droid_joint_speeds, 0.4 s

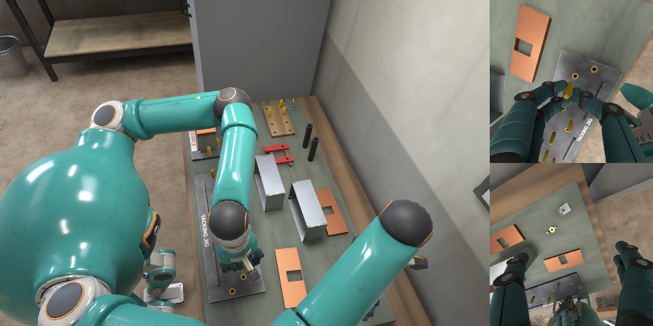R joints 127 56 -75 63 -78 105 -37, 613 -206 198, 0 0 -100, -27 -96 0, 126, tips 0 -75 146, 12 74 147, -12 74 147. L joints 132 23 -76 96 -80 90 -57, 383 -123 105, 12 1 -99, -93 -35 -11, 0, tips 0 7 145, 12 -14 146, -12 -2 144. Torso joints 388. Base. Camera 350 -397 854, 8 61 -79, 99 -11 1

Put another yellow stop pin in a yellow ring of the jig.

[0.00, 0.00, 0.00, 0.00, 0.00, 0.00, 0.00, 0.00, 0.000, 0.000, 0.000, 0.000, 0.000, 0.000, 0.000, 0.000, 0.000, -0.04, -0.01, -0.04, 0.02, -0.05, -0.04, 0.02, 1.00, 0.000, 0.000, 0.000, 0.000, 0.000, 0.000, 0.000, 0.000, 0.000, 0.000, 0.000, 0.000, 0.000]
